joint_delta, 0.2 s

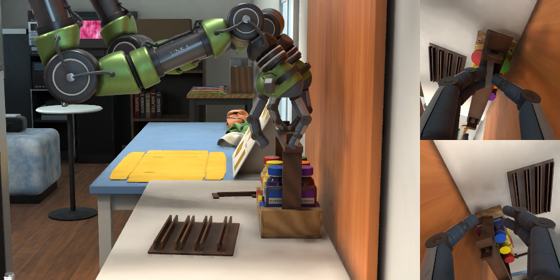R joints -7 10 102 -13 -75 -159, 580 -182 223, -1 2 -100, -97 25 1, 41, tips 0 -30 146, 12 28 147, -12 28 147. L joints -17 22 86 -12 -75 -151, 622 61 220, -8 -11 -99, 98 18 -10, 5, tips 0 10 145, 12 -12 146, -12 -12 146. Torso joints 773. Base. Camera 475 -1487 425, -2 99 -15, 100 2 0

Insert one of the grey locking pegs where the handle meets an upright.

R500500500500500500501t500500500i500500500m500500500 L504499499500500500495t500490495i500509496m500509496 B500500500
